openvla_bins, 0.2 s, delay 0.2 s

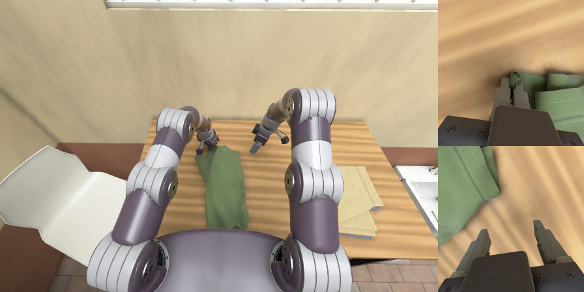R 172 -6 888, -19 52 83, 43 -72 55, 72. L -40 2 983, 13 41 90, 86 41 -30, 9. Base. Camera 1605, 0 -60 -80

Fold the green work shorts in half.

128 128 128 128 128 128 195 118 120 113 128 122 120 13 128 128 128
